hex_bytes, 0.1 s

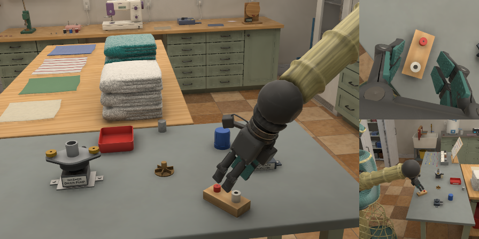R 111 471 774, -34 89 31, 70 1 72, 61. Base. Camera 563, -1 39 92, 100 3 0

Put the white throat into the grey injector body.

7D1803860800800800989800800800
